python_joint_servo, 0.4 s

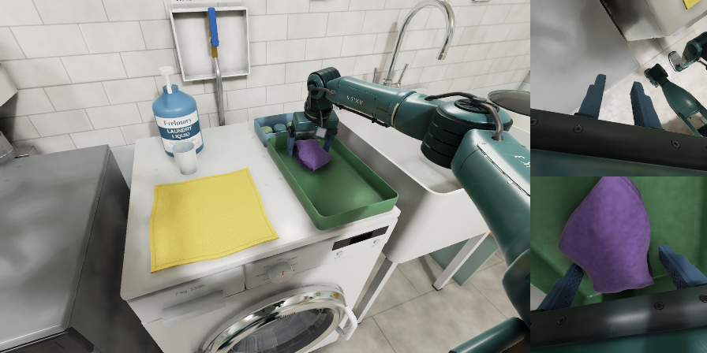R joints 87 37 -90 50 -95 76 -156, 646 -361 878, 20 -3 -98, 18 98 0, 100. L joints 131 65 -121 119 -73 78 0, 402 262 995, 12 -13 -98, -76 -65 -1, 34. Torso joints 338. Base. Head -20 39. Camera 110 -29 1277, 73 -27 -63, -34 -94 0
right.servo_j([1.511, 0.650, -1.565, 0.873, -1.665, 1.329, -2.724])
right.gripper.move(0.100)
left.servo_j([2.285, 1.139, -2.108, 2.079, -1.273, 1.370, -0.002])
left.gripper.move(0.034)
torso.move(0.338)
base.move(0.000, 0.000, 0.000)
head.move(-0.352, 0.682)

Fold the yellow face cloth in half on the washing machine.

right.servo_j([1.525, 0.655, -1.563, 0.884, -1.664, 1.344, -2.720])
left.servo_j([2.278, 1.125, -2.106, 2.071, -1.272, 1.363, 0.001])
left.gripper.move(0.030)
